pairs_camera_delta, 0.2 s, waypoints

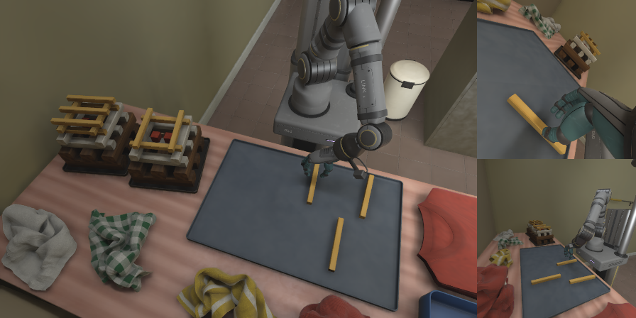R 228 43 881, 3 60 80, -95 -22 21, 27, tips 12 20 104, 18 59 106, 3 59 106. Base. Camera 790, -3 -60 -80

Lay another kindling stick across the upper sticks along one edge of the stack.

position x=-1 y=+9 z=+5 grip=-1 thumb thumb_x=+0 thumb_y=+0 thumb_z=+0 index index_x=+0 index_y=+0 index_z=+0 middle middle_x=+0 middle_y=+0 middle_z=+0 | base forward=+0 left=+0 turn_left=+0.0
